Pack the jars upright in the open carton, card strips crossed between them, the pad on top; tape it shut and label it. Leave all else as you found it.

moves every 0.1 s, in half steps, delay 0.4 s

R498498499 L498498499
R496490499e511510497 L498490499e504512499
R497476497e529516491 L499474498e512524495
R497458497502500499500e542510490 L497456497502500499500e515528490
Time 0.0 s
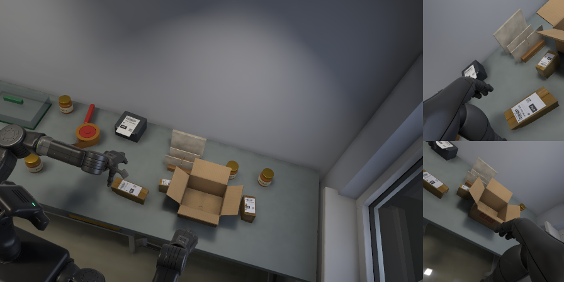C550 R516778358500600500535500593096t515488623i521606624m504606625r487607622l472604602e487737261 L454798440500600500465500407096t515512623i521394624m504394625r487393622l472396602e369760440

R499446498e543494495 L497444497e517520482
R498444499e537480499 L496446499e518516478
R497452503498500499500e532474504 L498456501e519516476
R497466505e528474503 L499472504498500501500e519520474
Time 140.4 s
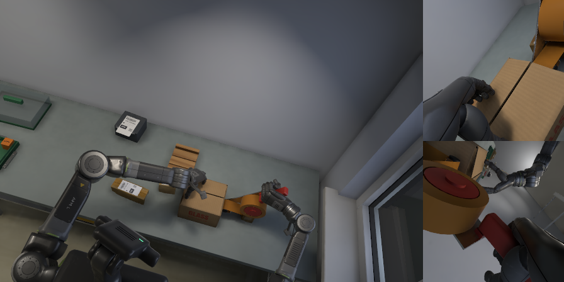C550 R603784434495511599401489496000t506515623i515529577m505531576r491527573l481529571e596797323 L533811436501600501438501422084t513503624i521404626m504403625r487402622l473406607e441741408

Lm500499501
R493494496499504504500 Lt503500501
R487492493499506502500
R484486492502508501500 Lt504500501
R489476495 Lm500498500
R492468500
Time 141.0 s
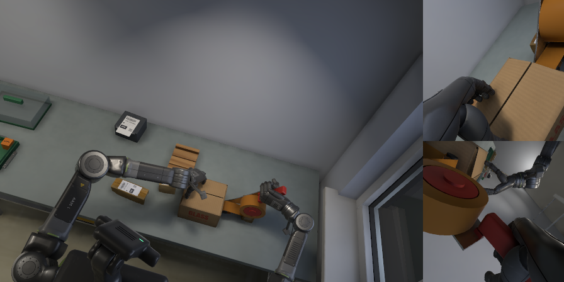C550 R601784435494511599401490495001t506514623i514529576m505531576r491527573l481529571e596797324 L533811437501600501438502422085t514503624i521403626m504404625r487402622l473405607e441741408

R497460503 Lt502498500m499500500
R497456503 Lt501493501i500503500m500502500
R497452503 Lt501488501i500505501m500503500
R495448503498500501500 Lt501489501
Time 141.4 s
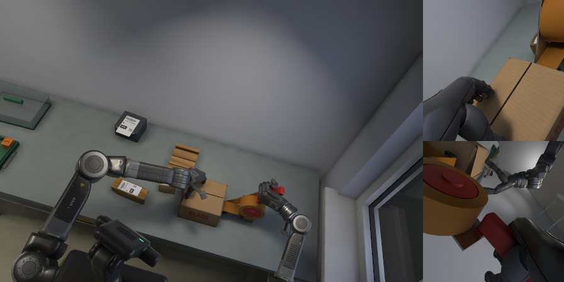C550 R600782434498510599400492498001t506514623i514529576m505531576r491528573l481529571e597797320 L533811437501600501438501422084t514503625i521403626m504404625r487402622l473405607e441741408

R493446504497502495500 Lt501492501m500502501
R491448504496502491500e513466507 Lt501495500i500502500
R493456504496502491500e511468507 Lt501498501
R496466501496500493500e509474506 Lt501499500i500501500m500501500
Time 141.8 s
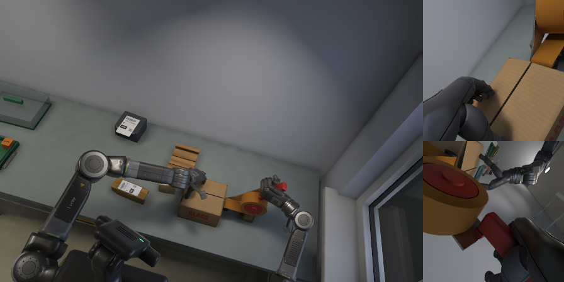C550 R600775435498510600400492498001t506515623i514529575m505531576r491528573l481529571e598794322 L533812437501600501438501422083t514502625i521404626m504404625r487402622l473405607e441741408

hold
Lt501500500i500499500
hold
Lt501501500
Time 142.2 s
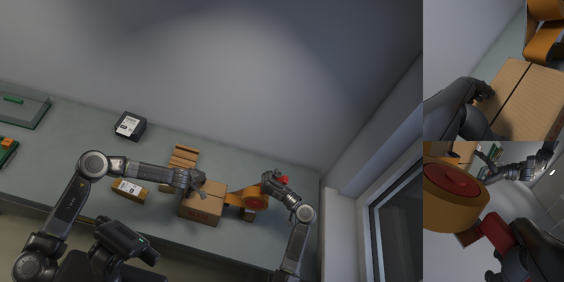C550 R599766436499512599400498499000t506516623i514529575m505531576r491528573l481529571e600789324 L533812436501600501438501422081t514500625i521405626m504403625r487402622l473405607e441741408

R496494499499500498500 Lm500500501
R483490502498500493500
R465484505497500487500 Lt501501500
R446478511495500480500
R436474514494500474500
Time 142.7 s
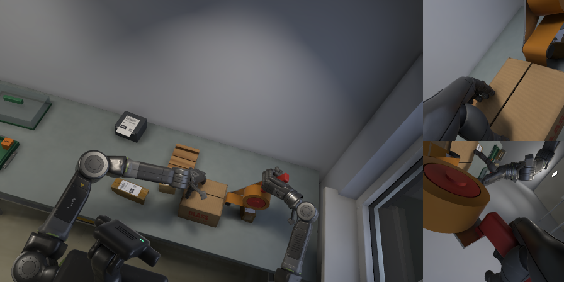C550 R599765436499512599400500499000t506516623i514529575m505531576r491528573l481529571e600787324 L533812437501600501438501422081t514500625i521405626m504404625r487402622l473405607e441741408

R430472515493502471500 Lt501501500
R430474515493502471500
R439484513493500473500
R447494511493500478500
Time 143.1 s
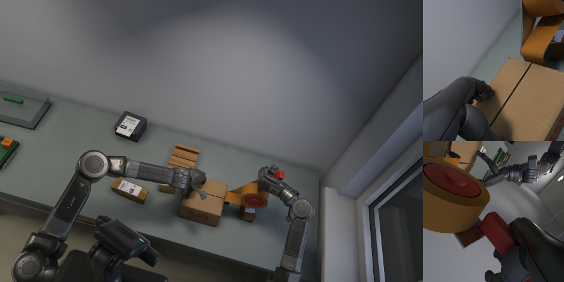C550 R593763437500513599400508499000t506516623i514529575m505531576r491528573l481529571e600786325 L533812437501600501438501422082t514501625i521405626m504404625r487402622l473405607e441741408

R452502508493500478500e500480516
R457504507493500480500
R461502506493498480500
R465504505494498484500 Lt501500500
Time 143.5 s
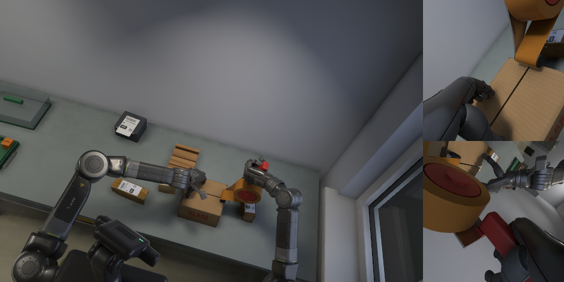C550 R581759440504516599404527499000t506516623i514529575m505531576r491528573l481529571e601781330 L533812437501600501438501422082t514501625i521404626m504404625r487402622l473404607e441741408

R470504505496500484500
R472504505495500486500
R467502506495500486500
R463502507495500486500 L495498497
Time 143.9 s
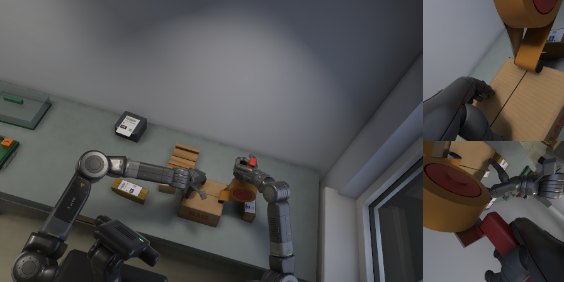C550 R572760442506519598409540498000t506516623i514529575m505531576r491528573l481529571e600778333 L533812437501600501438501422082t514501625i521404626m504404626r487402622l473404607e441741408

R459502508497500489500 L488478499
R457502507497500489500 L476454504498500501500m500501500
R452502508497500489500 L447434511t500503499i500499499m500500499
R447504511497500489500 L415432517e418456505
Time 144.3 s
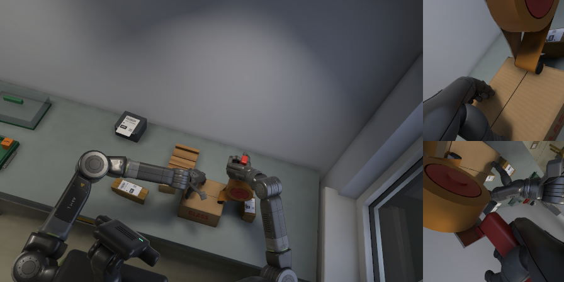C550 R567761444508521597413549497000t506516623i514529575m505531576r491528572l481529571e599777337 L533812436501600501438501422081t514500625i521404626m504404626r487402622l473404607e441742408

R439504513499500489500 L384442523500498500500e391458505
R432504513498500491500 L364454529500496500500t500501500e378464499
R432504513498500491500 L358462529
R432504513498500491500 L358462529500496500500
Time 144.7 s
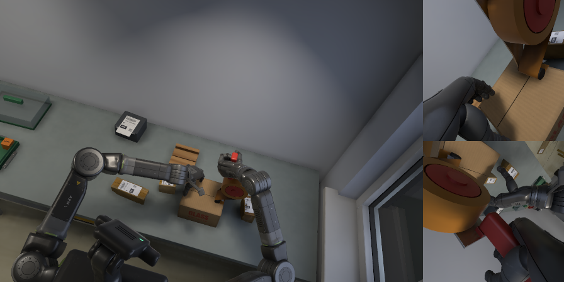C550 R559761445510523597417555495000t506516623i514529575m505531576r491528572l481529571e597775342 L529806437500600500438500422082t515501625i521404626m504404626r487402622l473404607e436738408

R434504514498500491500 L360464529e376496478
R434504516498500491500 L360464529498496501500e378498468
R434504516498500491500 L358462529498496501500e384502461
R432506513499500489500 L360462528e388506454
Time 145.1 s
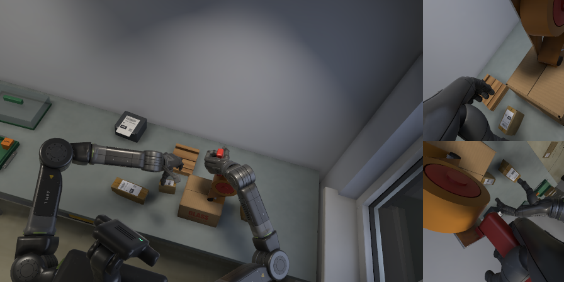C550 R547761448511524597421561494000t506516623i514529575m505531575r491528572l481529571e593773350 L504796443500600501439501420085t515503624i521403625m504403625r487402622l473404607e412730408

R432508513497500489500 L360464528499496502500e399510451
R434508514497500487500 L360464529e406518448
R434508514497500487500 L362464530500496500500e413522446
R436510514497500487500 L364464529
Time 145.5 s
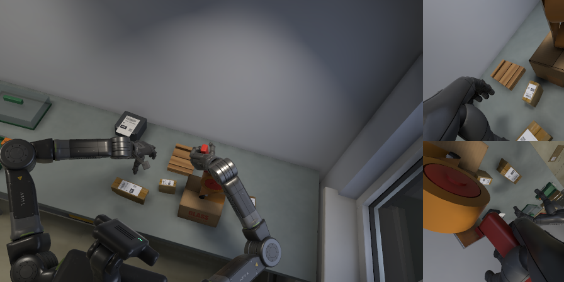C550 R535762452513524596425566493000t506516623i514529575m505531575r491528572l481529571e586772359 L476789449500600500441500419085t515503624i521403625m504403625r487402622l473404607e387730402

R434510514497500487500 L380466524
R436510514497500487500 L399472521499498502500
R439512513496500484500 L430480513
R441516513496500482500 L459486508
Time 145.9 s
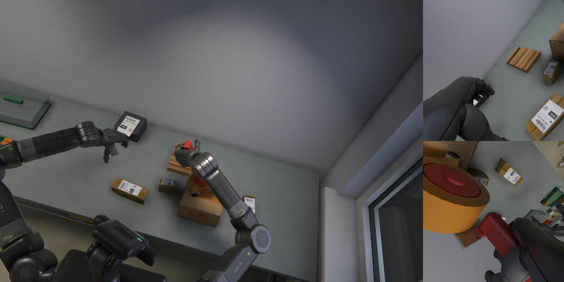C550 R522763454515525596432573492000t506516623i514529575m505531575r491528572l481529571e578769368 L448782455500600500443500418085t515503624i521403625m504403625r487402622l473404607e368733392

R441520511495498478500 L483492502
R444524510494498476500 L496496499
R444526510493500473500
R443524512495500470500
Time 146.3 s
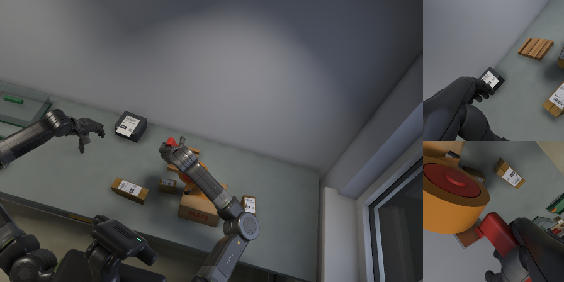C550 R509765458518526595440580490000t506516623i514529575m505531575r491528572l481529571e567765376 L427777459500600500444500417085t515503624i521403625m504403625r487402622l473404607e358738384

R444526510494500469500
R450532508492500469500 L501496496
R455538507492500469500e426484516
R459544506490498466500e429472512
